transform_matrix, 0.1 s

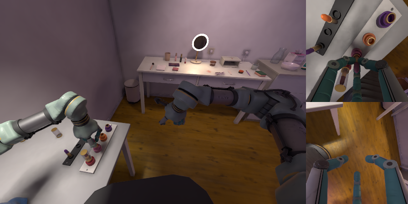R 490 -142 150, 39 7 -92, 43 -90 11, 49, tips 0 -33 146, 28 16 146, -28 17 146. L 455 231 81, 0 0 -100, 78 -63 1, 7, tips 0 11 145, 11 -6 145, -10 -6 145. Base. Camera 111 -10 586, 77 -10 -64, -13 -99 0
right matrix: 0.813 0.430 0.393 0.490 0.438 -0.896 0.073 -0.142 0.384 0.113 -0.916 0.150; gripper: 0.049; thumb: 0.000 -0.033 0.146; index: 0.028 0.016 0.146; middle: -0.028 0.017 0.146
left matrix: 0.631 0.776 0.003 0.455 0.776 -0.631 -0.004 0.231 -0.001 0.005 -1.000 0.081; gripper: 0.007; thumb: 0.000 0.011 0.145; index: 0.011 -0.006 0.145; middle: -0.010 -0.006 0.145
base: 0.000 0.000 0.000

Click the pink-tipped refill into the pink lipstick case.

right matrix: 0.813 0.430 0.393 0.490 0.439 -0.896 0.073 -0.142 0.384 0.113 -0.916 0.150; middle: -0.029 0.017 0.146
left matrix: 0.631 0.776 0.003 0.455 0.776 -0.631 -0.004 0.231 -0.001 0.005 -1.000 0.070; gripper: 0.029; thumb: 0.000 -0.016 0.126; index: -0.022 0.013 0.116; middle: 0.023 0.013 0.116
